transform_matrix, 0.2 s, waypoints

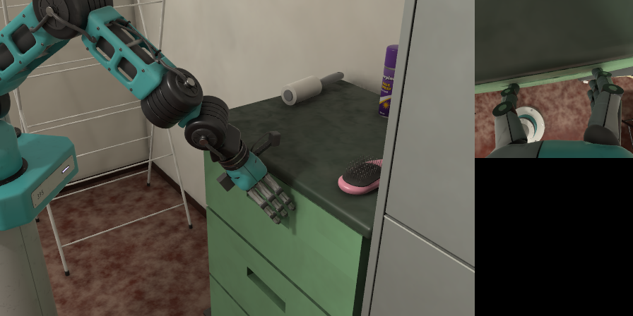R 655 -10 917, 43 34 -84, 62 -78 0, 105, tips 0 -61 122, 19 60 123, 0 60 123, -19 60 123. Camera 777 -881 1477, -18 86 -47, 98 20 -1
matrix: 0.657 0.620 0.429 0.655 0.517 -0.784 0.343 -0.010 0.549 -0.003 -0.836 0.917; gripper: 0.105; thumb: 0.000 -0.061 0.122; index: 0.019 0.060 0.123; middle: 0.000 0.060 0.123; ring: -0.019 0.060 0.123

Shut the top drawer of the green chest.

matrix: 0.656 0.616 0.436 0.652 0.511 -0.788 0.344 -0.011 0.555 -0.003 -0.832 0.919; gripper: 0.106; thumb: 0.000 -0.062 0.122; index: 0.019 0.058 0.124
